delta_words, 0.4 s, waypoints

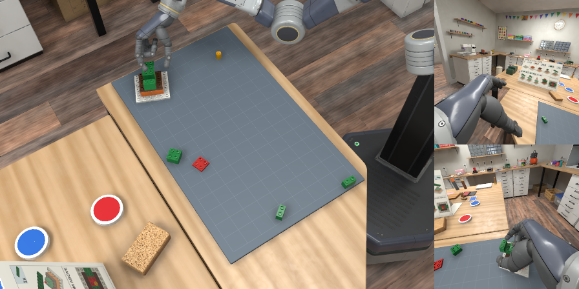R -203 1000 864, 10 75 -66, -99 0 -15, 26, tips 16 18 124, 15 75 125, 6 43 73, -10 41 63, -21 39 58. L 405 839 480, -76 64 -4, 21 30 93, 96, tips 15 12 123, 21 -106 124, 4 -106 125, -13 -107 122, -28 -104 102. Base. Camera 1125, -3 85 52, 100 4 0

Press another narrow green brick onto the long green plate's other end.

R right 139 up 11 near 84 tipaway 1 ccw 6 close 1t500500500i500500500m500500501r500499502l500500502 L right 0 tipaway 0 B500500500
